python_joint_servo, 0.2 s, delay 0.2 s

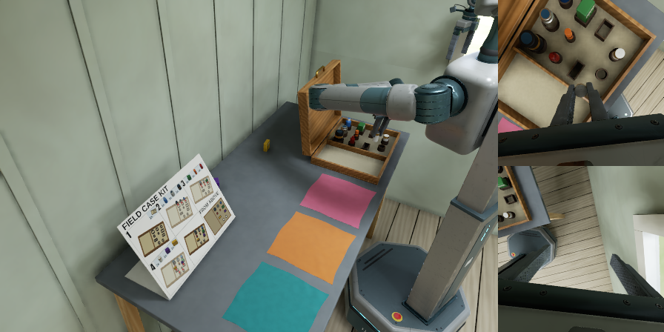R joints 148 89 -124 112 -79 112 -155, 404 -566 401, 0 0 -100, 0 -100 0, 128. L joints 73 11 -98 127 58 -92 94, 406 -47 127, 19 -8 -98, -38 -92 0, 24. Torso joints 795. Base. Camera -423 1299 1045, 64 -47 -61, -59 -81 0
right.servo_j([2.578, 1.546, -2.160, 1.960, -1.384, 1.947, -2.698])
right.gripper.move(0.128)
left.servo_j([1.282, 0.191, -1.706, 2.219, 1.018, -1.614, 1.646])
left.gripper.move(0.024)
torso.move(0.795)
base.move(0.000, 0.000, 0.000)

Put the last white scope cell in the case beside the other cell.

right.servo_j([2.579, 1.544, -2.159, 1.960, -1.381, 1.948, -2.697])
left.servo_j([1.259, 0.062, -1.729, 2.101, 0.995, -1.586, 1.630])
left.gripper.move(0.019)
